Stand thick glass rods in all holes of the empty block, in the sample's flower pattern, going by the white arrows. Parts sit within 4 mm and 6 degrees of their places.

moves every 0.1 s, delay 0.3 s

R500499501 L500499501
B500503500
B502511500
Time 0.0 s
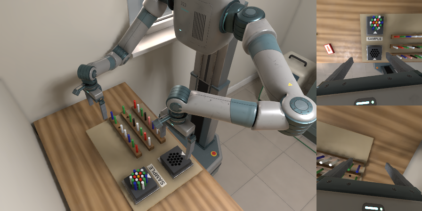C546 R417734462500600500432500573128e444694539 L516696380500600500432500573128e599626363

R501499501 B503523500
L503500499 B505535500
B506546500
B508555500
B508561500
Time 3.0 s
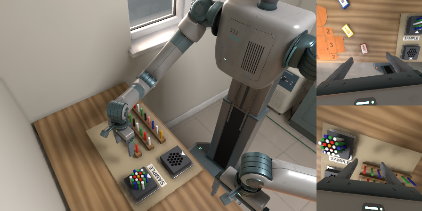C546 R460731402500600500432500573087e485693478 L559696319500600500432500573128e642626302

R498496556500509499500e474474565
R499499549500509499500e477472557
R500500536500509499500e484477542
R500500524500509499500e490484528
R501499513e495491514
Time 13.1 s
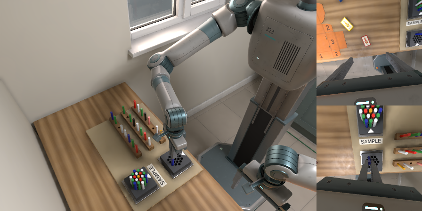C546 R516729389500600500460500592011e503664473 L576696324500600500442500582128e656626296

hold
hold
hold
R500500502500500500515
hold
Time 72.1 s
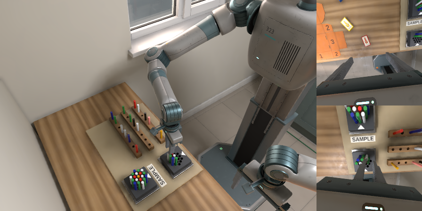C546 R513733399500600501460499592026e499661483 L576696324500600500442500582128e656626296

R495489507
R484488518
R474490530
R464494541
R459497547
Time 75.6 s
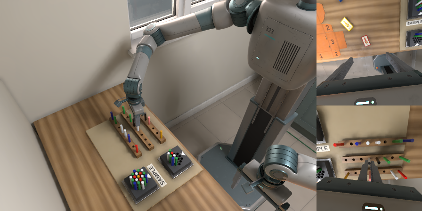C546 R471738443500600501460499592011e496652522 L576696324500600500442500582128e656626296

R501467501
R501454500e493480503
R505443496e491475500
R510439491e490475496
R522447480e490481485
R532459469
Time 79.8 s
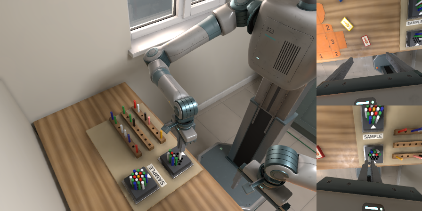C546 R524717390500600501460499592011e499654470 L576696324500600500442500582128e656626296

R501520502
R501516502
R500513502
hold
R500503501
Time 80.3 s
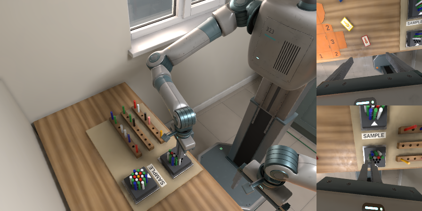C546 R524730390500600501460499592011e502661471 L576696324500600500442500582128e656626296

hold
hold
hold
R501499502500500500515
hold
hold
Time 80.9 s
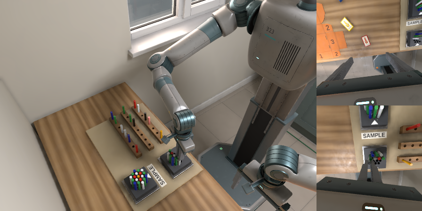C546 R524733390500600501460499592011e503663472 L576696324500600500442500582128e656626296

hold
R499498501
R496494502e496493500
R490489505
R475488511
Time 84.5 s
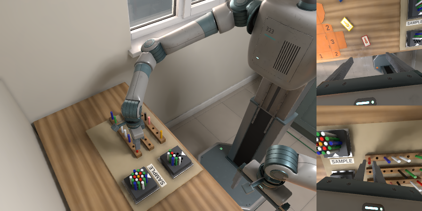C546 R473738409500600501460499592012e495654489 L576696324500600500442500582128e656626296

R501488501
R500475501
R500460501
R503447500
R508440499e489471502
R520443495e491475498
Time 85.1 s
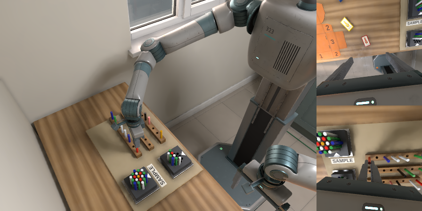C546 R473735409500600501460499592011e495653490 L576696324500600500442500582128e656626296

R535452490e494481493
R550467486
R559481482
R564492481
R565497481
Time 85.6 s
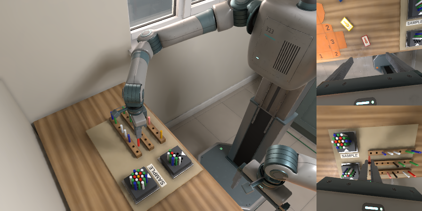C546 R478713407500600501460499592011e491644491 L576696324500600500442500582128e656626296

R564499482
R561499482
R554500484
R546501487
R535503491
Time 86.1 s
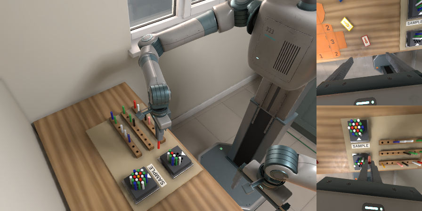C546 R503709399500600501460499592011e492646483 L576696324500600500442500582128e656626296

R523505494e505505488
R512505498
hold
R502501501
hold
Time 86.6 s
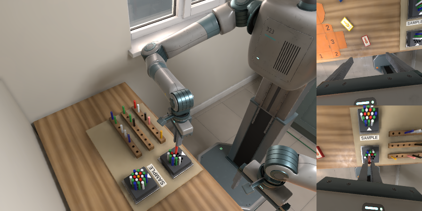C546 R521710393500600501460499592011e496650474 L576696324500600500442500582128e656626296

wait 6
R500499502
hold
hold
R500507502
R501516501
R501530501
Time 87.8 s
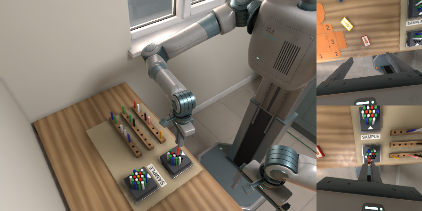C546 R522711393500600501460499592011e496650473 L576696324500600500442500582128e656626296

R501538501
R501539502
R501533502
R500526502
R500520501
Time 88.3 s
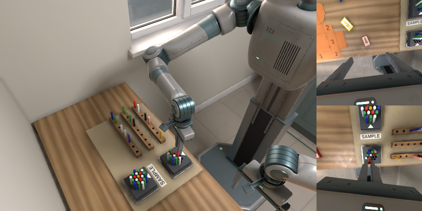C546 R522719393500600501460499592011e498655474 L576696324500600500442500582128e656626296

R500516501
R500512501
R501508502
hold
hold
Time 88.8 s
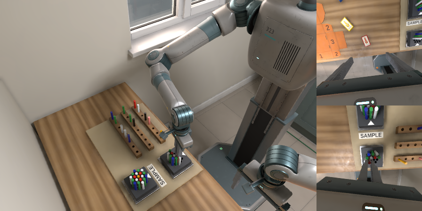C546 R522730393500600501460499592011e501660475 L576696324500600500442500582128e656626296

hold
R500499501
hold
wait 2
R500499502500500500515
hold
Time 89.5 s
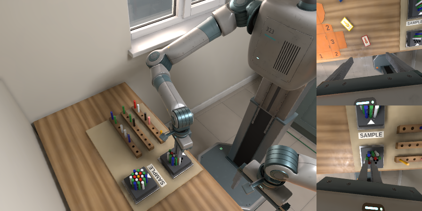C546 R522733393500600501460499592011e501662475 L576696324500600500442500582128e656626296

hold
hold
R500496503
R498490506
R492487517e491490515
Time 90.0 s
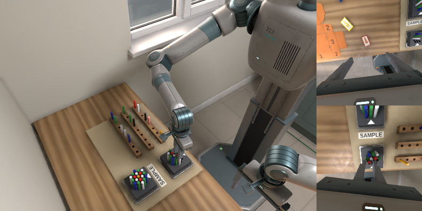C546 R522733393500600501460499592026e501662475 L576696324500600500442500582128e656626296

R484489532e488489531
R477493547e486489547
R473496557e487490557
R471498561e489489561
R470499561
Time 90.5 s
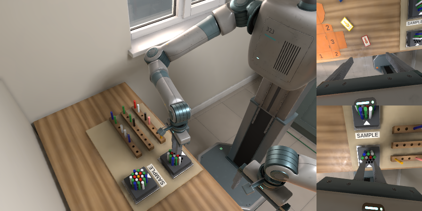C546 R519729399500600501460499592026e499659479 L576696324500600500442500582128e656626296

R472502556
R476507550
R482514538
R489520524
R495521512
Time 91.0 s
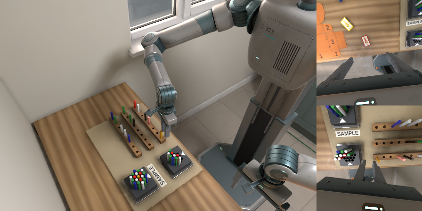C546 R507729423500600501460500592026e495655504 L576695324500600500442500582128e656626296

R499518505
R500511501
R501506501
hold
hold
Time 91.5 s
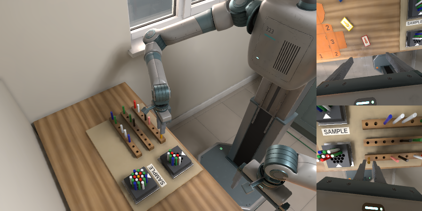C546 R503737431501600501460499592026e496656514 L576696324500600500442500582128e656626296

hold
hold
hold
R501499500
R501499499
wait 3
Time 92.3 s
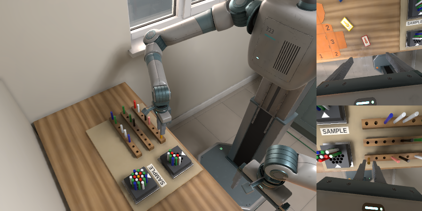C546 R503738431500600501460499592026e497657514 L576696324500600500442500582128e656626296

R501499501499500500474
hold
hold
hold
R501498501
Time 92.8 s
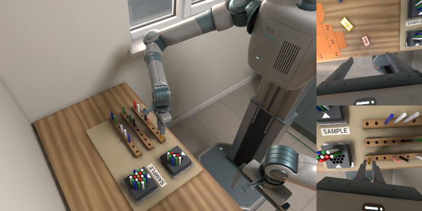C546 R503738430500600501460500592011e497657514 L576696324500600500442500582128e656626296

R501492501
R500483501
R500469501
R501456500e491479498
R503446497e489475494
R505441492e488474487
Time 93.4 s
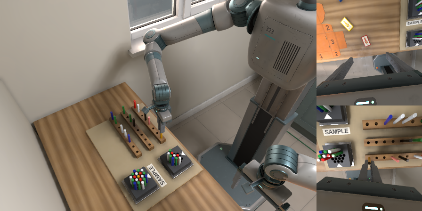C546 R503735430500600500460500592011e496656514 L576696324500600500442500582128e656626296

R512447479e489480473
R518457465
R524473452
R527485446
R528494446
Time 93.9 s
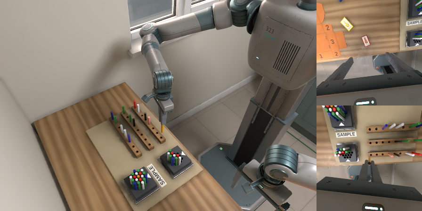C546 R505714426500600500460500592011e492647512 L576696324500600500442500582128e656626296

R527497449
R523500457
R518501466
R512504477
R508505487
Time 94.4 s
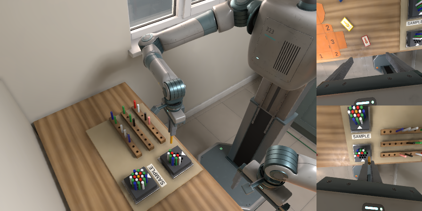C546 R516709405501600501460499592011e492647488 L576696324500600500442500582128e656626296

R504505494
hold
hold
hold
hold
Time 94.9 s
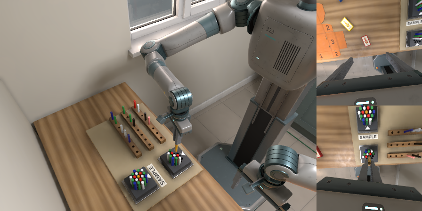C546 R520711396500600500460500592011e495650477 L576696324500600500442500582128e656626296

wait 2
R500507501
R500516501
R501530501
R501538501e507516500
R501539501
R500533501
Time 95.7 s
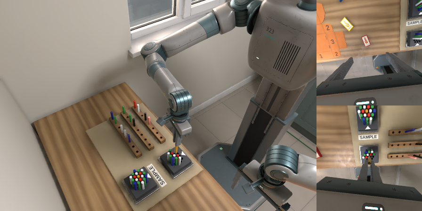C546 R520714396500600501460500592011e495651477 L576696324500600500442500582128e656626296

R500525502
R500520502
R500515502
R501513501
R500508501
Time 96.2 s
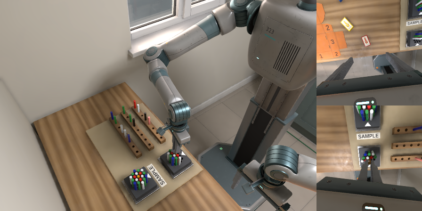C546 R520728396501600501460500592011e498657478 L576696324500600500442500582128e656626296

hold
hold
hold
R501499502500500500515
hold
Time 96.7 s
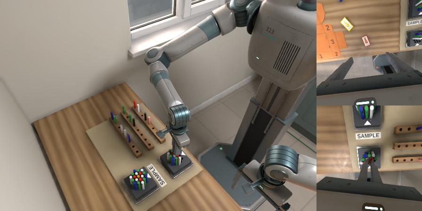C546 R520733396500600500460500592011e499660478 L576696324500600500442500582128e656626296

hold
hold
R500498501
R497494503
R492489506
R479488513
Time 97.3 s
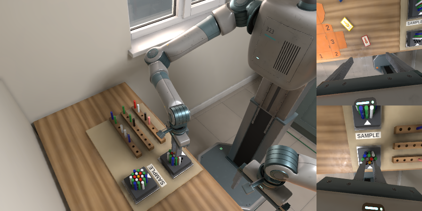C546 R520733396500600500460500592026e499660478 L576696324500600500442500582128e656626296

R465490521
R453494528
R446497533e489485534
R443499535e490485533
R442499534e491485531
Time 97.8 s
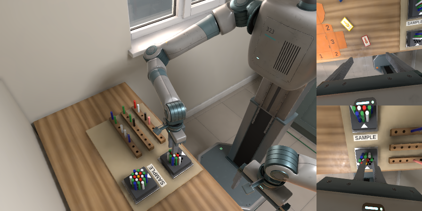C546 R514729399500600500460500592026e497657482 L576696324500600500442500582128e656626296

R442499534
R442498534
R442499534
R443499534
R444500533
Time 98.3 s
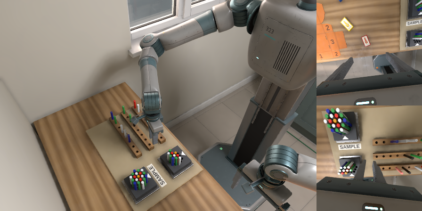C546 R491729412501600500460500592026e493651497 L576696324500600500442500582128e656626296

R446500532
R453505528e498494506
R461511524
R474517516
R486521509
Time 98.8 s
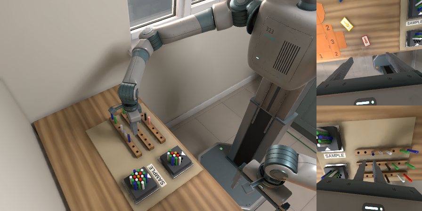C546 R467729425501600500460500592026e492648506 L576695324500600500442500582128e656626296

R495519504
R499514502
R501507501
hold
hold
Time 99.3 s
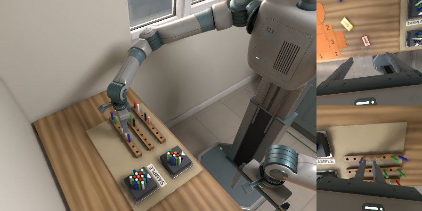C546 R456736432501600501460500592026e492649506 L576696324500600500442500582128e656626296

hold
hold
R501499501500501500474
hold
hold
hold
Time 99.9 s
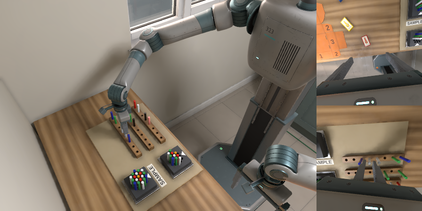C546 R456738432500600501460500592026e493650506 L576696324500600500442500582128e656626296

R501495501
R501487501
R500472500
R500456501
R504444498e492474505
R512438496
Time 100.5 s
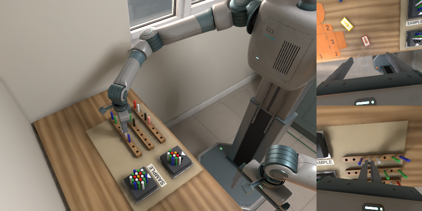C546 R456737432500600501461500592011e493649506 L576696324500600500442500582128e656626296

R524442489
R540455481
R552471473
R560485469
R563494468e500506475
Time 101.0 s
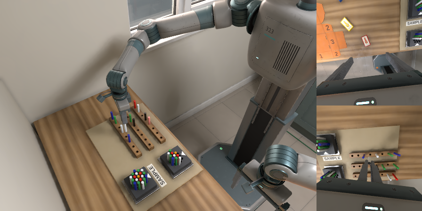C546 R459716430500600500461500592011e490640510 L576695324500600500442500582128e656626296

R564498468e501508471
R564499468e502509468
R564499468e504511464
R563499468e505511462
R561500469
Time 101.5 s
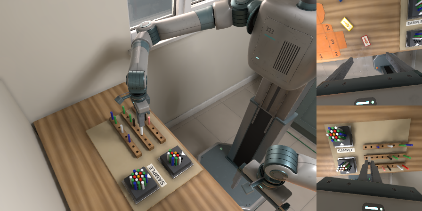C546 R482709418500600501461499592011e489640503 L576696324500600500442500582128e656626296

R555500472
R548501477
R536502483
R524505489
R514505495
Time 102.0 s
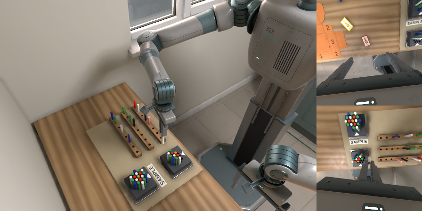C546 R507709405500600501461499592011e491644488 L576696324500600500442500582128e656626296

hold
hold
R501500501
hold
hold
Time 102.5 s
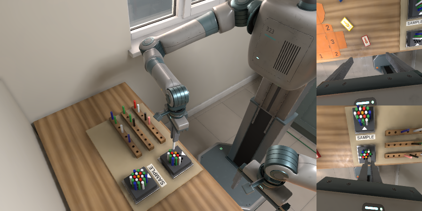C546 R517711399500600501461500592011e493648481 L576696324500600500442500582128e656626296

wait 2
R500507501
R499516500
R500530500
R500538500
R500538501
